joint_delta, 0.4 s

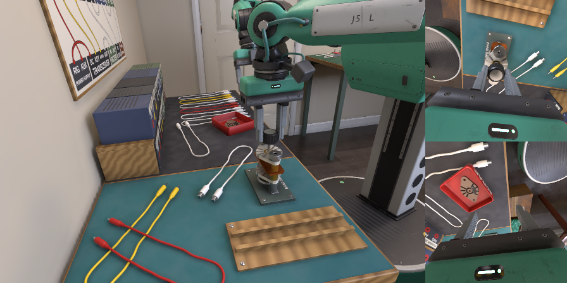R joints 114 56 -109 122 -75 69 -11, 494 -197 138, 7 26 -96, -96 29 1, 80. L joints 100 26 -97 82 99 -89 128, 665 117 132, 0 1 -100, 96 -29 -1, 33. Torso joints 485. Base. Camera 956 490 359, -35 -82 -46, -90 43 -7

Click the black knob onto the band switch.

R499498500496501500498500 L486500496499490511499491 B500500500
